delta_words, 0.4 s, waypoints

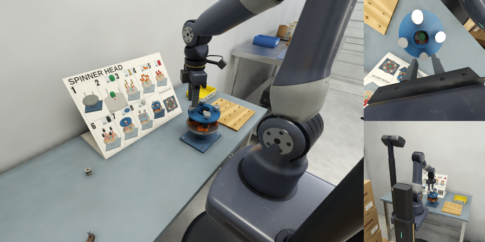R 50 331 570, 1 100 0, 24 -1 -97, 36. Base. Camera 1314, 2 60 80, 100 -3 0

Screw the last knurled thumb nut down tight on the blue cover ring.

R right 31 up 65 near 26 B500500500
